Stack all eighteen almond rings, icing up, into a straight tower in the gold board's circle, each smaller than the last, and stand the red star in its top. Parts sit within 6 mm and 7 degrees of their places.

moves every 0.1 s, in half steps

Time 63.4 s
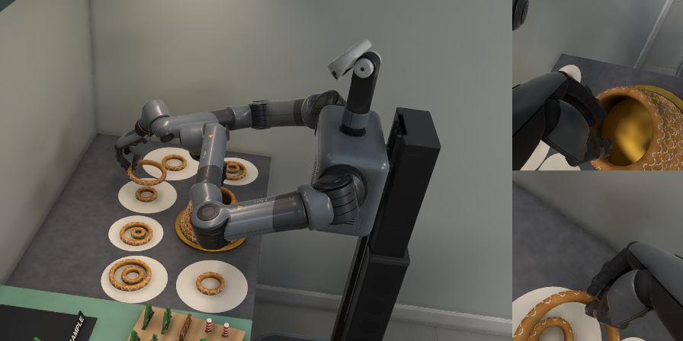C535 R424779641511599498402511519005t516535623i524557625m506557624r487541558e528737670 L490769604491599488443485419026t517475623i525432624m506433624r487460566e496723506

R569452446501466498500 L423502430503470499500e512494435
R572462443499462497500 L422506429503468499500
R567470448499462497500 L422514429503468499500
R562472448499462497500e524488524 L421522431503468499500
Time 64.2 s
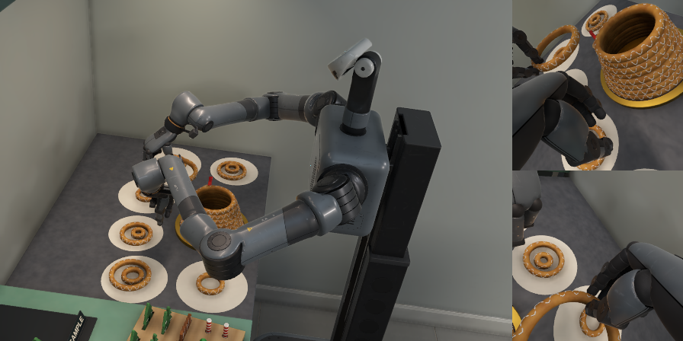C535 R452765619510599505407511466005t516535623i524557625m506557624r486542556e539734681 L457778576499600490486490401026t517475623i525432624m506433624r487460566e504725485

R560490450499464497500 L433556439502472501500
R562494448499462497500 L438556443502476501500
R564496449499462497500 L446554452502482501500
R567496446498464499500 L461550465502486501500
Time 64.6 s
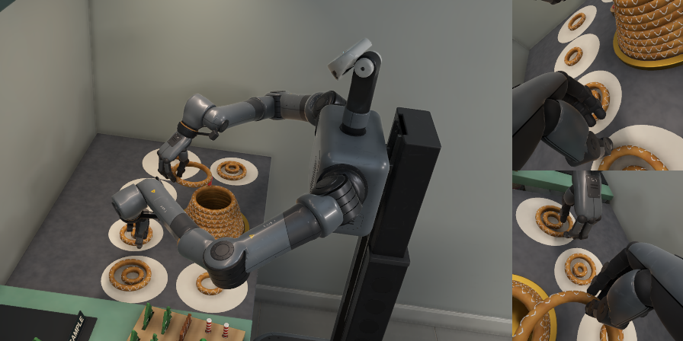C535 R465763609509599507420511441005t516535623i524557625m506557624r486542556e542734683 L443790564501600492504492400026t517475623i525432624m506433624r487460566e506729483

R572500443500464500500 L475544480501490503500
R573502441500466500500 L489532488499494502500
R570506444499470497500
R559514453499476497500 L500502500
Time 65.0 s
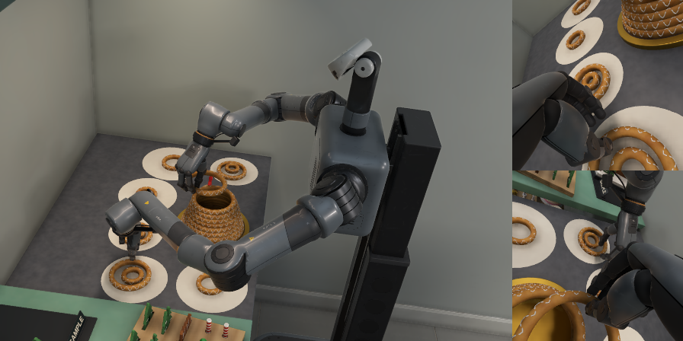C535 R480764596507599509437511423005t516535623i524557625m506557624r486542556e543736682 L440797560501600492509492401026t517475623i525432624m506433624r487460566e507732484

R539522470501484498500
R520522483500492500500
hold
R501502498
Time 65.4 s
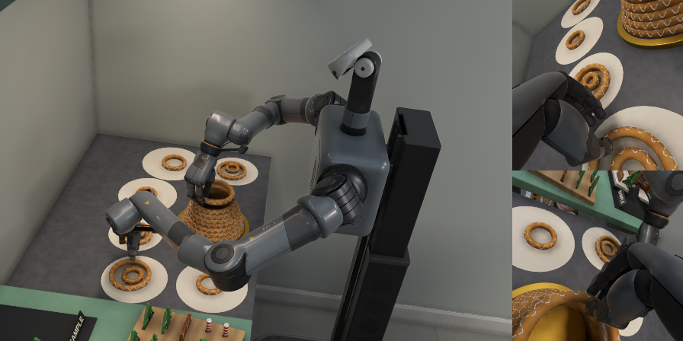C535 R486768592506599509443511419005t516535623i524557625m506557624r486542556e543738681 L440797561501600492509492401026t517475623i525432624m506433624r487460566e507732484

hold
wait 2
R501504503503500497500 L499510504
R503510503506500495500 L496520505
R501516503506500495500 L498522506
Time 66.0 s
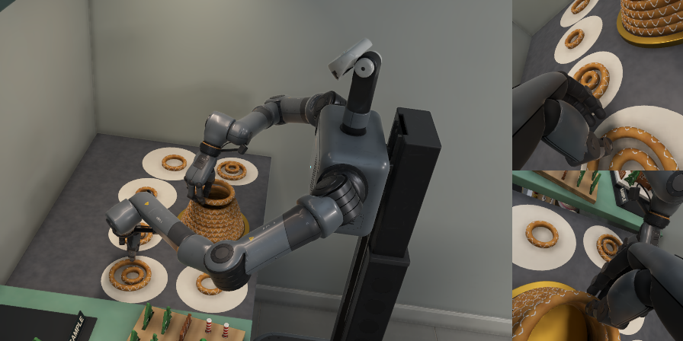C535 R486769592508599511443514419005t516535623i524557625m506557624r486542556e543738681 L439799561501600492509492401026t517475623i525432624m506433624r487460566e506733485

R501518503505500497500 L499520502
R502518501 L501518498
R502518501 L501516498
R502514501 L500516500
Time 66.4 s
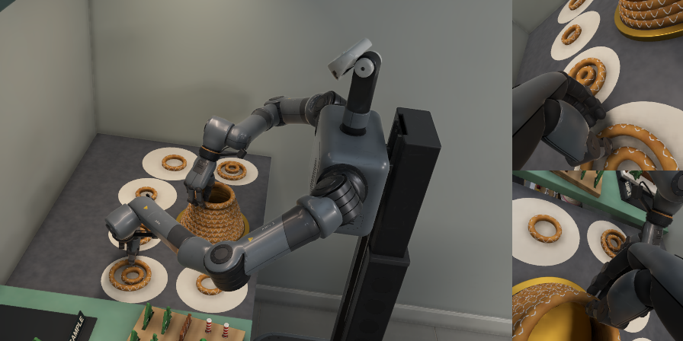C535 R486773593509599513443516419005t516535623i524557625m506557624r486542556e543739681 L439803561501600492509492401026t517475623i525432624m506433624r487460566e507734487

R500508500 L500516500
R500504500
L501504498i500499501
hold
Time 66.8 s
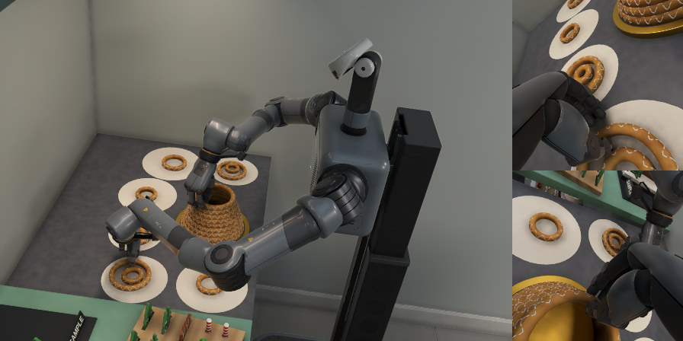C535 R487774593509599513443516419005t516535623i524557625m506557624r486542556e543740681 L439804562500600493509493401025t517475623i525433624m506433624r487460566e507735487

hold
Rt503522492i499489496m500490496 Lt500498500i500501500m500502500
Rt501508498i500496499m500497499 Lt500496500i500504500m500504500
Rt500499500i500501500m500501500 Lm500505500
Rt500499500i500501500 Lt500496500m500505500
